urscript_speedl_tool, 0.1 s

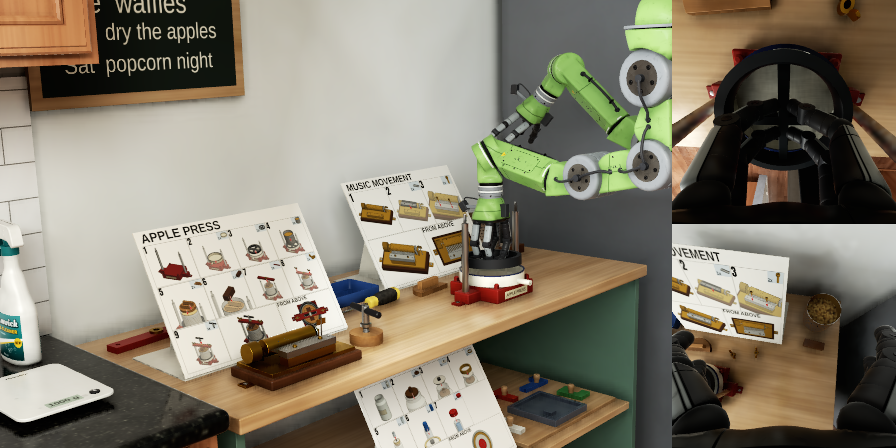R 457 258 2436, -52 77 37, 58 0 81, 126, tips 19 -98 129, 18 99 131, -18 98 131, -18 -99 131. L 358 503 2135, 0 100 -4, 71 3 70, 5, tips 18 9 146, 18 -11 146, -18 -11 145, -18 10 145. Base. Camera 592, -1 19 98, 100 4 0

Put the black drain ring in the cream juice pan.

speedl(in_tool([0.000, 0.000, 0.000, 0.00, 0.00, 0.00]), a=5) # right
rq_move(0) # right
set_thumb([0.000, 0.000, 0.000]) # right
set_index([0.000, 0.000, 0.000]) # right
set_middle([0.000, 0.000, 0.000]) # right
set_ring([0.000, 0.000, 0.000]) # right
speedl(in_tool([-0.008, 0.003, 0.030, -0.08, 0.11, 0.09]), a=5) # left
rq_move(255) # left
set_thumb([0.000, 0.000, 0.000]) # left
set_index([0.000, 0.000, 0.000]) # left
set_middle([0.000, 0.000, 0.000]) # left
set_ring([0.000, 0.000, 0.000]) # left
set_base([0.000, 0.000, 0.00])
